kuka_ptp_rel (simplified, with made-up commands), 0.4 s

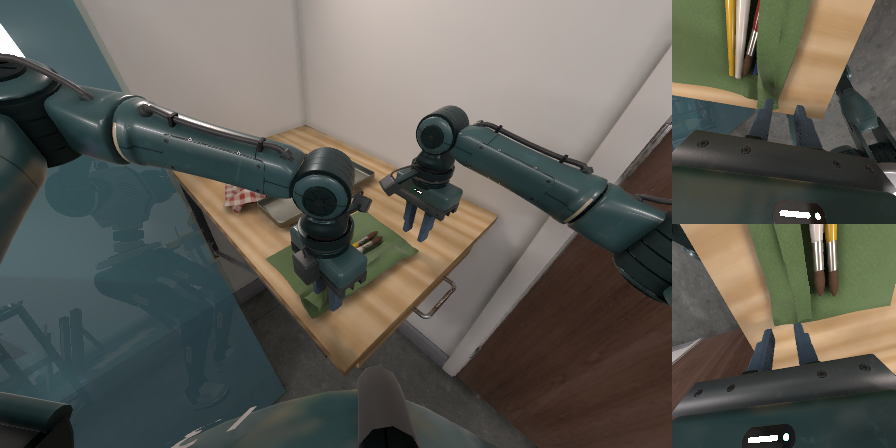R joints 79 22 -73 80 77 -101 -80, 524 -96 880, -1 0 -100, 70 71 -1, 28. L joints 105 26 -105 119 98 -77 48, 346 58 886, -1 1 -100, -67 -74 0, 30. Torso joints 315. Base. Head 8 42. Camera 112 12 1250, 74 10 -67, 14 -99 0

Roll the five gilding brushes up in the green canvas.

R: PTP_REL {A1 0.13, A2 -3.84, A3 -0.04, A4 -4.46, A5 -1.33, A6 0.71, A7 5.72}
R: GRIP(45.8)
L: PTP_REL {A1 0.18, A2 0.40, A3 0.43, A4 -1.96, A5 0.79, A6 -0.82, A7 -2.09}
L: GRIP(49.7)
